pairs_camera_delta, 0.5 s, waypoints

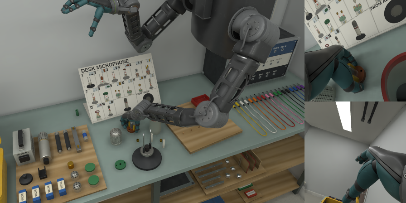R -258 -280 959, -58 80 -12, -57 -51 -64, 96, tips 15 -12 123, 21 106 124, 4 106 125, -13 107 122. L -106 135 1430, -2 78 62, 70 46 -55, 53, tips 15 -12 124, 21 -80 125, 4 -80 125, -12 -73 122. Base. Camera 1009, 2 -78 -62

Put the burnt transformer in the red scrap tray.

R: thumb thumb_x=+0 thumb_y=+0 thumb_z=+0 | L: position x=+0 y=-7 z=-7 grip=+16 thumb thumb_x=+0 thumb_y=+7 thumb_z=+0 index index_x=+0 index_y=-9 index_z=+0 middle middle_x=+0 middle_y=-10 middle_z=+0 ring ring_x=+0 ring_y=-15 ring_z=+0 | base forward=+0 left=+0 turn_left=+0.0
